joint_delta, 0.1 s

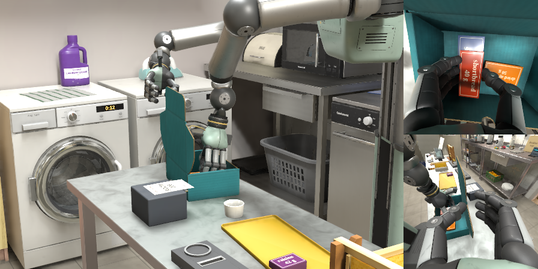R joints 62 41 -66 61 -63 50 106, 621 -142 266, -1 96 -29, 100 3 7, 16, tips 0 -17 145, 23 16 146, 0 16 146, -23 16 146. L joints 86 -1 -127 87 -61 -16 -77, 498 19 46, 23 13 -96, 24 -97 -7, 40, tips 0 29 145, 23 -25 146, 0 -28 147, -23 -28 146. Torso joints 850. Base. Camera 645 1621 584, -8 -97 -25, -100 9 -1

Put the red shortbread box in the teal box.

R500500500500500500500501t500500500i500500500m500500500r500500500 L501503501500503505496499t500501500i500499500m500499500r500499500 B500500500
